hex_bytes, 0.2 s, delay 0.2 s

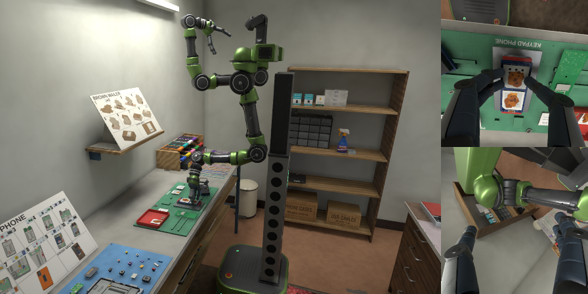R 4 -68 1811, 66 71 25, -62 70 -35, 126, tips 0 -75 146, 12 74 147, -12 74 147. L -137 790 1424, 0 100 0, -29 0 -96, 32, tips 0 25 146, 12 -24 146, -12 -24 146. Base. Camera 1694, 1 31 95, 100 -2 0

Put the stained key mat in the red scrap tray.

800800800800800800000800800800800800800800800800800800800800800800E888007E180080081F80080081A800800800800
